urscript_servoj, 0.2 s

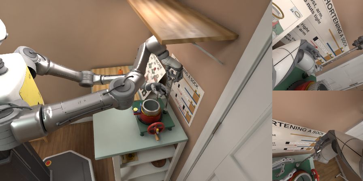R joints 90 17 -64 55 43 -102 92, 830 -52 351, 5 -5 -100, 72 -69 7, 16, tips 16 33 134, 26 65 134, 6 64 134, -11 44 63. L joints 44 18 -23 67 96 -26 31, 826 2 187, 7 -100 0, -100 -7 6, 30, tips 15 -28 134, 26 -74 136, 7 -74 135, -11 -43 71. Torso joints 735. Base. Camera 345 -651 898, 30 69 -66, 93 -37 4
servoj([1.5738, 0.2945, -1.1205, 0.9675, 0.7571, -1.7726, 1.6092]) # right
rq_move(217) # right
set_thumb([0.016, 0.033, 0.134]) # right
set_index([0.026, 0.065, 0.134]) # right
set_middle([0.006, 0.064, 0.134]) # right
set_ring([-0.011, 0.044, 0.063]) # right
servoj([0.7673, 0.3063, -0.3962, 1.1669, 1.6793, -0.4613, 0.5389]) # left
rq_move(182) # left
set_thumb([0.015, -0.028, 0.134]) # left
set_index([0.026, -0.074, 0.136]) # left
set_middle([0.007, -0.074, 0.135]) # left
set_ring([-0.011, -0.043, 0.071]) # left
set_torso([0.735])
set_base([0.000, 0.000, 0.0000])

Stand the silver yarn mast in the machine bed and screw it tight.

servoj([1.4788, 0.4352, -1.0475, 1.2315, 0.7397, -1.6098, 1.3291]) # right
rq_move(211) # right
set_thumb([0.016, 0.032, 0.134]) # right
set_index([0.026, 0.068, 0.135]) # right
set_middle([0.006, 0.066, 0.134]) # right
servoj([0.7653, 0.3054, -0.3945, 1.1672, 1.6820, -0.4624, 0.5326]) # left
set_middle([0.007, -0.074, 0.136]) # left
set_ring([-0.011, -0.044, 0.071]) # left
set_torso([0.737])
set_base([0.000, 0.000, 0.0003])
